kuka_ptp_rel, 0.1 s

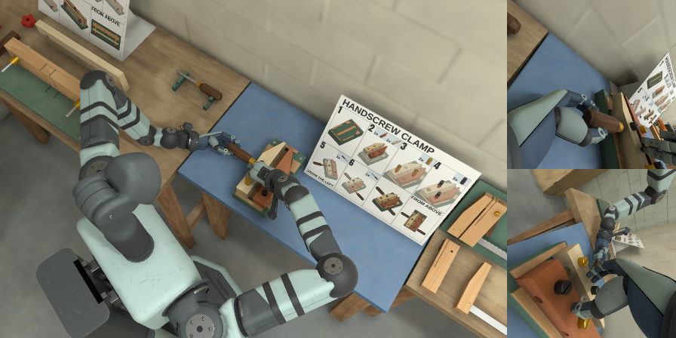R joints 103 22 66 105 24 -7 -118, 447 67 940, 32 16 -93, -32 95 5, 48, tips 12 9 105, 20 69 105, 5 70 105, -8 34 55. L joints 90 68 22 115 -50 0 -2, 440 209 908, 30 -95 1, -86 -27 43, 26, tips 12 -20 104, 20 -58 105, 5 -58 105, -8 -34 48. Torso joints 749. Base. Camera 96 -344 2215, 25 32 -91, 79 -61 0

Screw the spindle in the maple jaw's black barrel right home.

R: PTP_REL {A1 -0.01, A2 -0.01, A3 -0.01, A4 -0.05, A5 -0.01, A6 -0.04, A7 -0.02}
R: GRIP(48.4)
L: PTP_REL {A1 7.53, A2 0.74, A3 -1.65, A4 0.21, A5 11.11, A6 -3.14, A7 12.37}
L: GRIP(30.6)
L: SET_thumb({thumb_x 0.2, thumb_y 2.6, thumb_z 0.0})
L: SET_index({index_x -0.1, index_y -2.5, index_z 0.0})
L: SET_middle({middle_x 0.0, middle_y -2.7, middle_z 0.0})
L: SET_ring({ring_x 0.2, ring_y 0.2, ring_z 1.2})
